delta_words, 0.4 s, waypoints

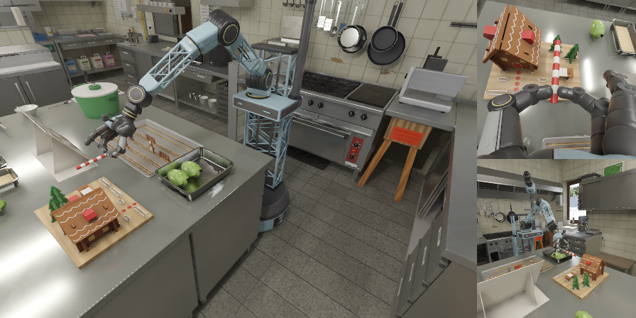R -539 570 845, -50 73 -48, -77 -11 63, 6, tips 0 -18 159, 30 95 176, 0 11 160, -30 101 174. Base. Camera 794, 2 57 82, 100 -3 0

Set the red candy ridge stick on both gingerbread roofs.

R right 20 up 14 near 161 tipnear 2 ccw 1 tipleft 2 close 6t500507497i500500500m500489493r500500500 B500500500
